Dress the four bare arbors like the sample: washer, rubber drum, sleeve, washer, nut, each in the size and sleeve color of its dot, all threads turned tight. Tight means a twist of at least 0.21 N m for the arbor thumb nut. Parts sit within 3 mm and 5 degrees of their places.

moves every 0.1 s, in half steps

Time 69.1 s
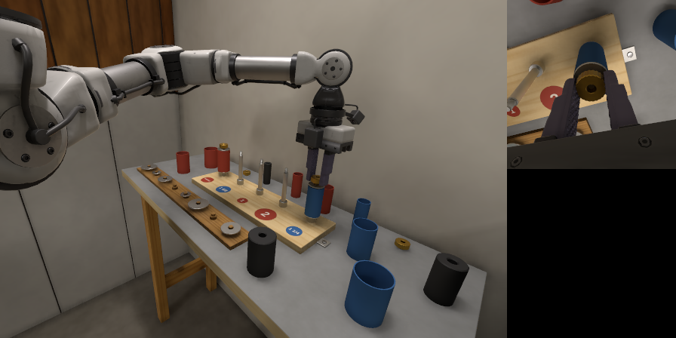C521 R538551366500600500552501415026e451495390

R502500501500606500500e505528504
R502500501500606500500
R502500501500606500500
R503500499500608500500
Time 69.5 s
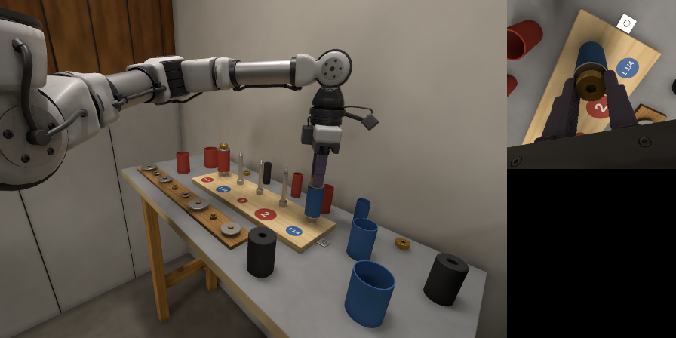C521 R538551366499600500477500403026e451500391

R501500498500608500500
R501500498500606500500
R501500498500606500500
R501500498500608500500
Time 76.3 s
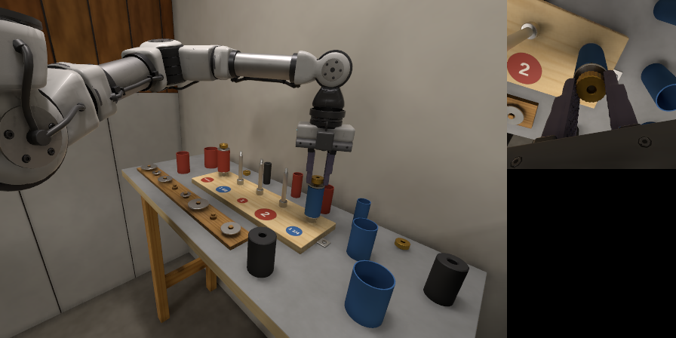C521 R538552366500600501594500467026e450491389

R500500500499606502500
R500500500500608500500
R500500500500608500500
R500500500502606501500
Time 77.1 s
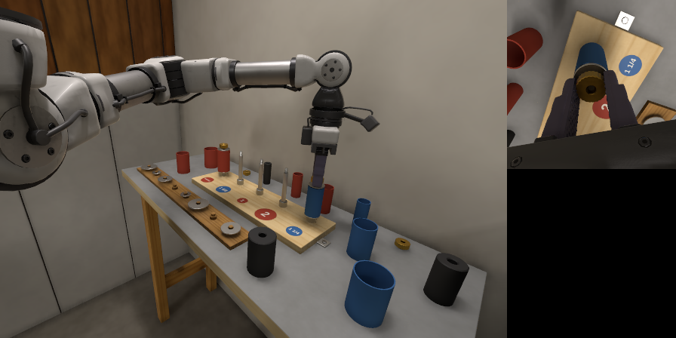C521 R538552366500600500467500406026e451499391

R501500498501606503500e505522503
R501500498501608503500
R501500498499608502500
R500500500500606500500
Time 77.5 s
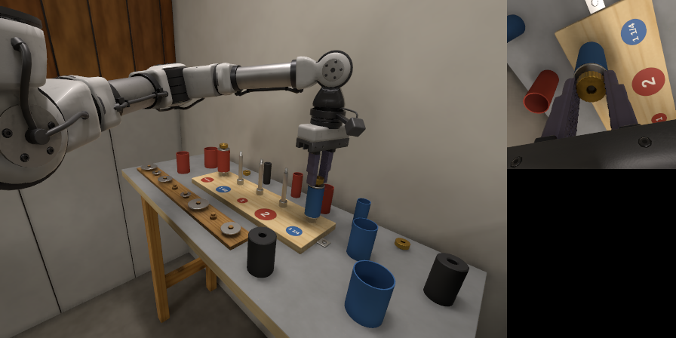C521 R538552366499600501410500457026e452503391

R500500500500606500500
R500500500499608502500
R499500497499608502500
R498500499499606502500
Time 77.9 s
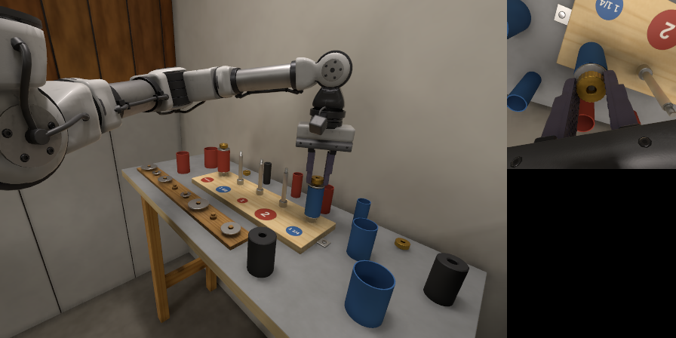C521 R538552366500600501406499533026e452505392

R498500499501606503500
R498500499502608501500e504514500
R498500499502608501500
R498500499501606503500
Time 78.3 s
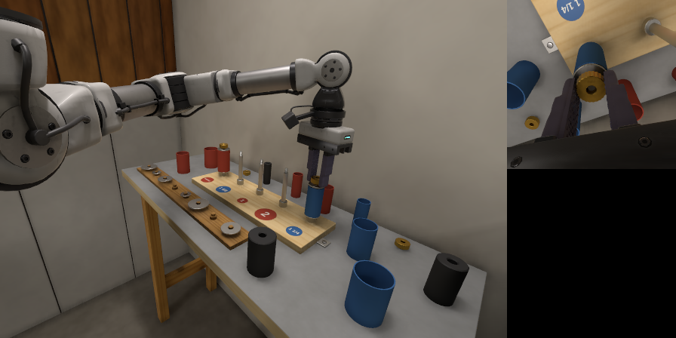C521 R538552366500600501457499590026e452508392

R498500499501606503500
R498500499501600503510
R498500499500564500500
R498500499500524500500
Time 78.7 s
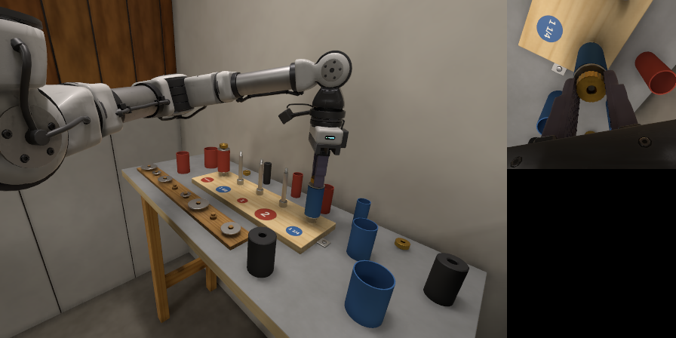C521 R538552366500600501513499599026e452509392

hold
hold
hold
R500500500500492500500
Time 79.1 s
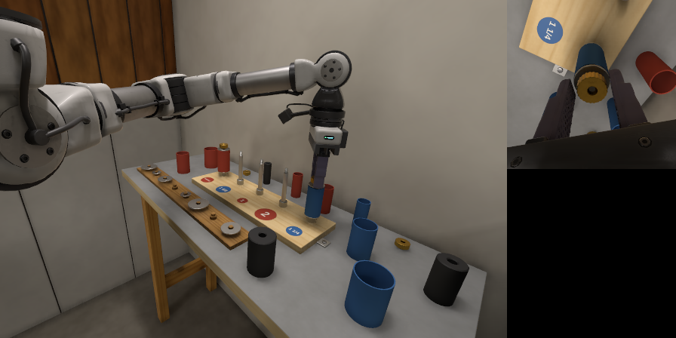C521 R538552366500600501512499599036e452509392

R500500500500456500500
R500500500500418500500
R500500500500398500500e503498499
R500500500500394500500
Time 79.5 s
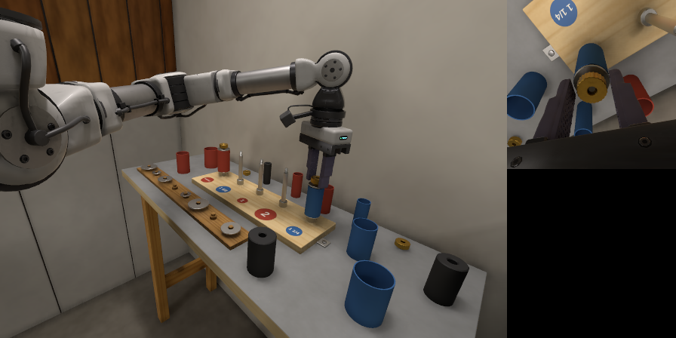C521 R538552366499600501455499589036e452508392

R500500500500392500500
R500500500500392500500
R500500500499394497500
R500500500499394497500
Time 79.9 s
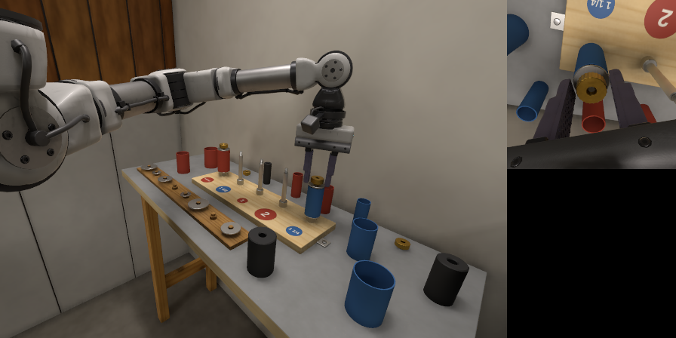C521 R538552366500600501405499531036e452506392

R500500500500394500500
R500500500500394500500
R500500500500394500500e500496500
R500500500499392497500
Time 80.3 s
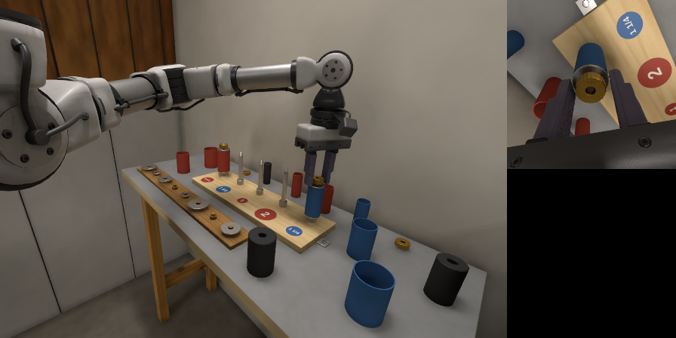C521 R538552366499600501411499455036e452504391

R502500501499392497500
R500500500500394500500
R500500500500394500500
R500500500500394500500
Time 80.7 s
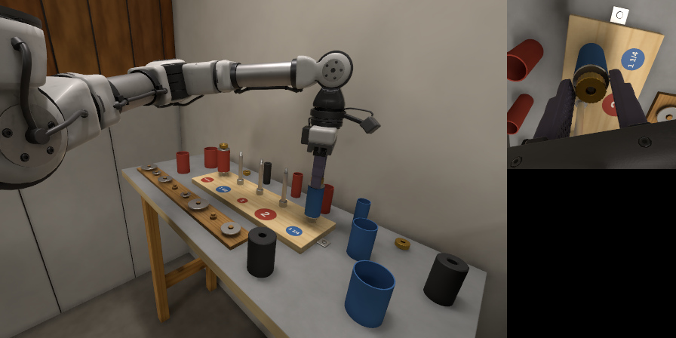C521 R538552366499600501469500405036e452501391

R500500500500394500500
R500500500501392498500
R500500500501392498500
R500500500499394497500
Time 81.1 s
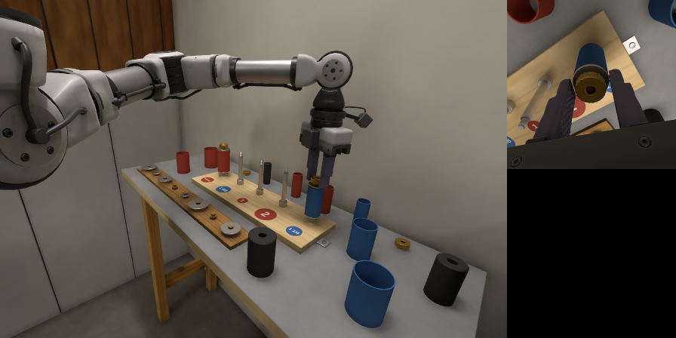C521 R538552366500600501546501411036e451497391

R500500500498394499500
R500500500500394500500
R500498500500394500500
R500500500501394498500e497486496
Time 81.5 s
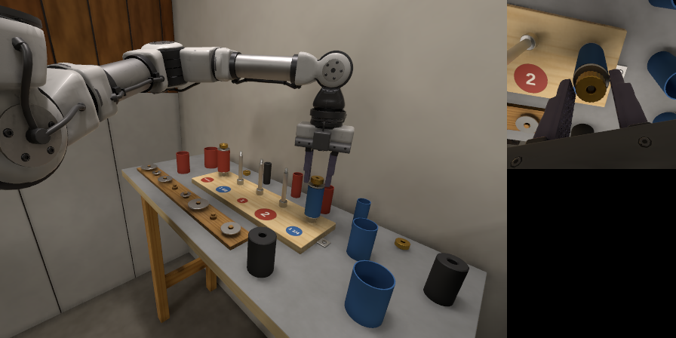C521 R538552366500600501595500469036e451492390

R500500500501392498500
R500500500500392500500
R500500500498394499500
R500500500498402499500
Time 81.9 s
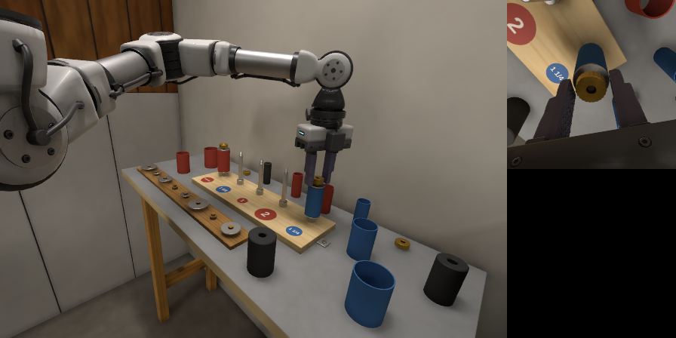C521 R538552366500600501589500545036e450488388

R500500500500438500500
R500500500500476500500
R500500500500496500500
R500500500500500500481
hold
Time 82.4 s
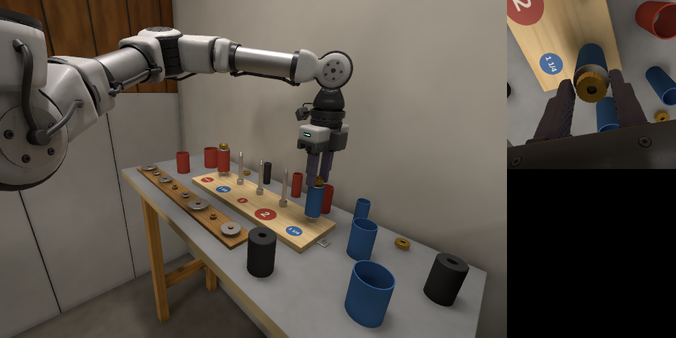C521 R538552366500600501579500561036e450486388

hold
hold
hold
hold
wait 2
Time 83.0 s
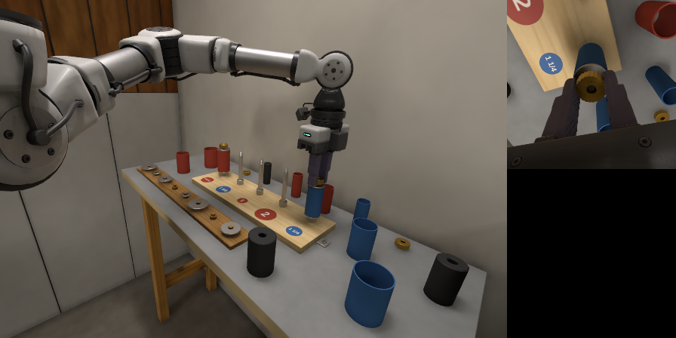C521 R538552366500600501579500561025e451486388

R500500500500546500500
R500500500500592500500
R500500500500612500500
R500500500502614501500
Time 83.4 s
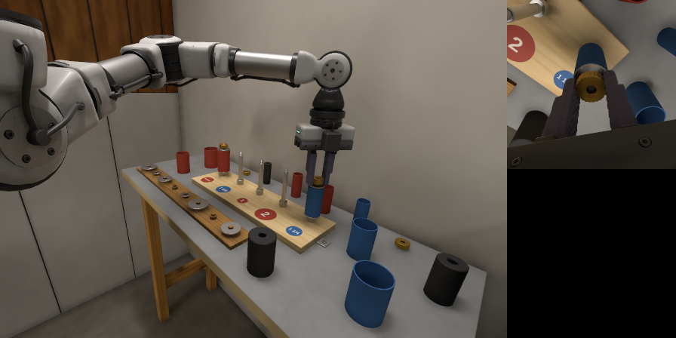C521 R538552366500600501600500502025e450490389

R500500500502614501500e501528507
R500500500501614503500
R500500500501614503500
R500500500499612502500
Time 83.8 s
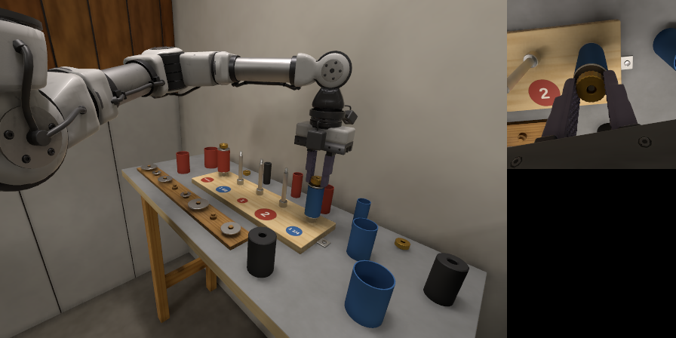C521 R538552366500600500568500427025e451495390

R500500500500612500500
R500500500502614501500
R500500500502614501500
R500500500502614501500
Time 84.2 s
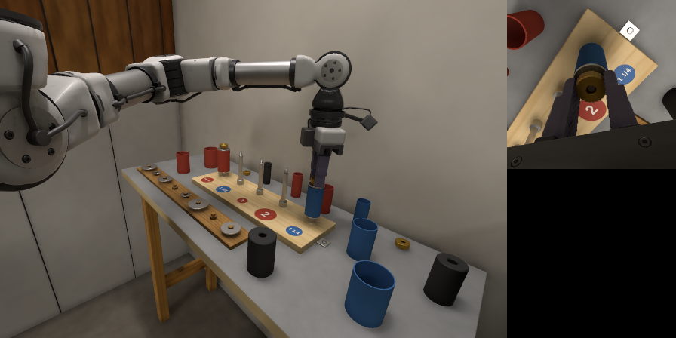C521 R538552366500600500492500400025e451499391

R500500500502614501500e505522503
R501500498502614501500
R501500498502614501500
R501500498502608501500
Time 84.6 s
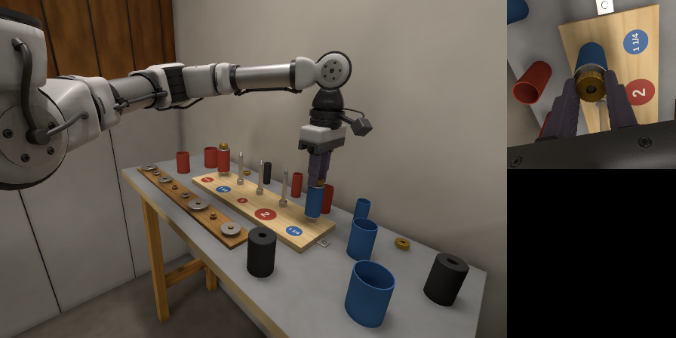C521 R538552366500600501421500439025e451503391

R501500498499586502500
R501500498499562502500
R501500498500548500500
R499500497500544500500
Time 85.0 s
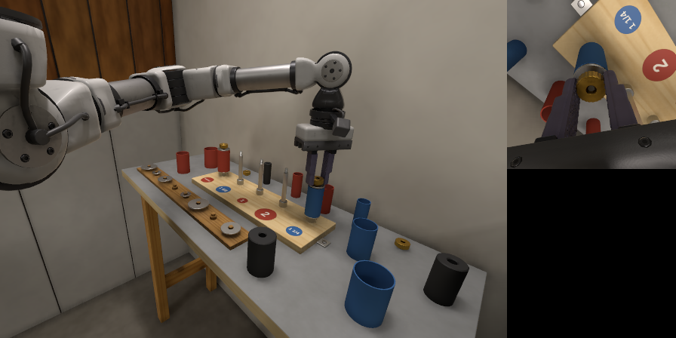C521 R538552366500600501402500480025e452504392

R499500497500544500500
R499500497502546501500
R499500497501546503500
R499500497499544502500
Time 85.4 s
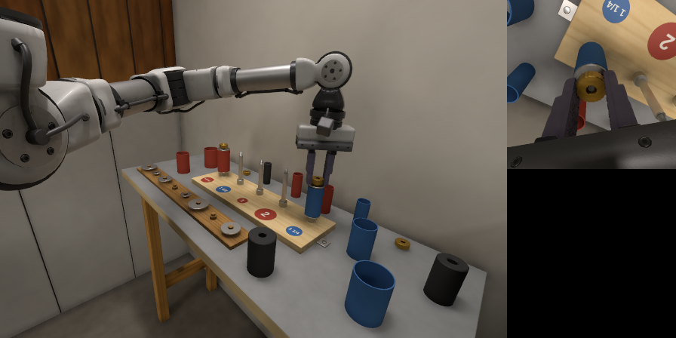C521 R538552366500600501401500513025e452505392

R499500497499544502500
R499500497499546502500e504512500
R499500497499546502500
R498500499499544502500
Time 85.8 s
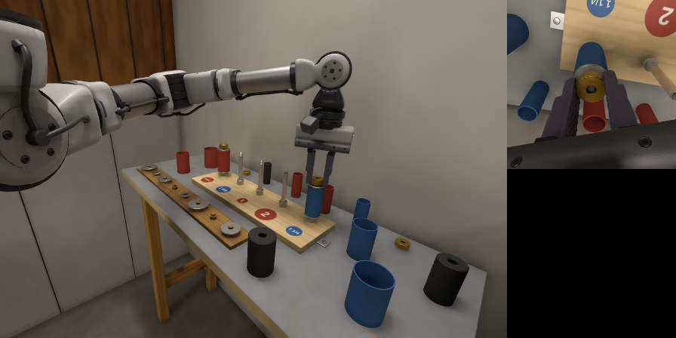C521 R538552366500600501411500545025e452507392

R498500499499544502500
R498500499501544503500
R498500499501546503500
R498500499501546503500
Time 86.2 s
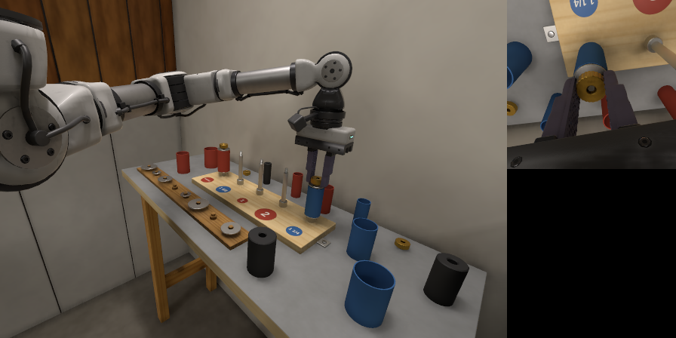C521 R538552366500600501430499572025e452507392

R498500499502544501500
R498500499502544501500
R498500499501546503500
R498500499501546503500
